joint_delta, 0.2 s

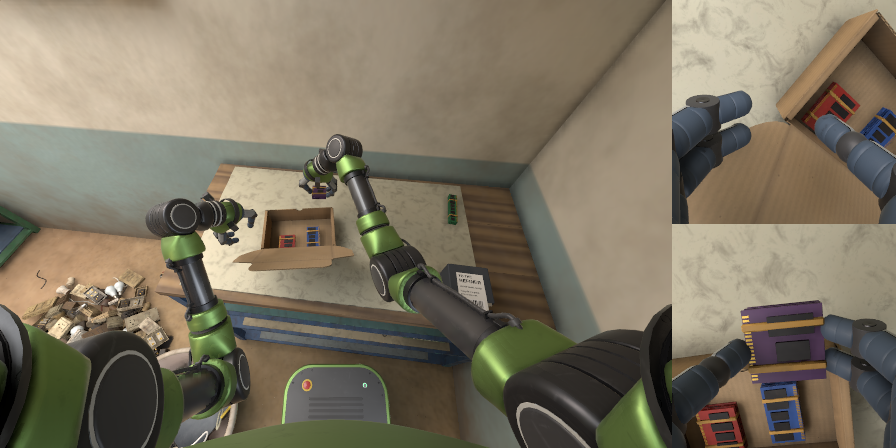R joints -19 38 69 36 -81 109, 694 60 993, 20 5 -98, -2 -100 -5, 43, tips 0 -29 144, 12 30 146, -12 31 146. L joints 18 3 130 41 -97 126, 503 272 1042, 26 1 -97, 62 -77 16, 40, tips 0 29 145, 12 -28 147, -12 -28 147. Torso joints 676. Base. Head 0 56. Camera 106 1 1670, 56 0 -83, 0 -100 0

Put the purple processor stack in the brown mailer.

R421478539481523549485t500515496i500486497m500488497 L500500500500500500501t500499500i500500500m500500500 B500500500 E501500
